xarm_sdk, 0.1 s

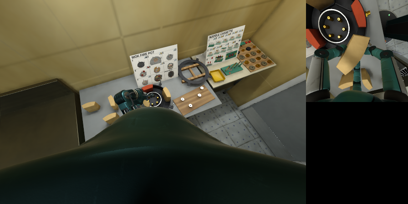R 392 69 208, 0 -17 -99, -85 52 -9, 40, tips 0 -37 153, 21 12 150, -20 12 149. Base. Camera 91 -1 912, 41 -1 -91, -2 -100 0
arm.set_servo_cartesian([392.0, 68.6, 208.2, -174.9, -8.4, -122.2])
arm.set_gripper_position(230)
arm.move_thumb(0.0, -37.4, 153.0)
arm.move_index(20.7, 11.9, 149.8)
arm.move_middle(-20.3, 11.7, 149.5)
base.move(0.0, 0.0, 0.0)

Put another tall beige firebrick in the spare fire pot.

arm.set_servo_cartesian([371.4, 51.9, 209.4, -179.6, -15.8, -114.2])
arm.set_gripper_position(145)
arm.move_thumb(0.0, 1.5, 134.0)
arm.move_index(8.7, -12.0, 138.9)
arm.move_middle(-11.2, -11.4, 139.5)
